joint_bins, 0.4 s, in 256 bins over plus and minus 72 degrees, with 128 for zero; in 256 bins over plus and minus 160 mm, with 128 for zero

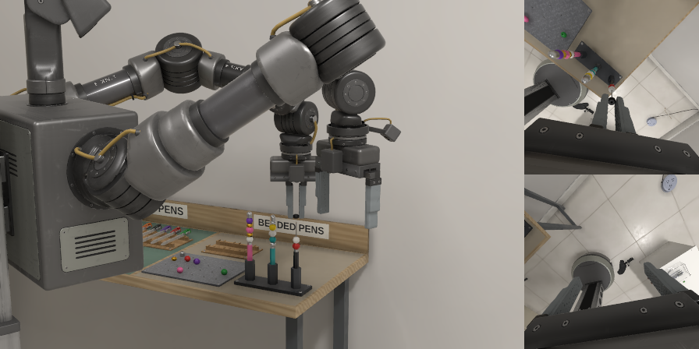R joints 143 46 -128 122 -75 31 158, 428 -346 278, 0 0 -100, 0 -100 0, 110. L joints 112 -10 -120 62 -70 35 36, 593 -1 179, 0 0 -100, 80 -60 0, 13. Torso joints 669. Camera -478 -1349 640, 58 79 -21, 81 -59 -1

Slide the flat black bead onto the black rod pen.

128 128 128 128 128 128 128 255 124 128 128 129 130 124 129 23 128
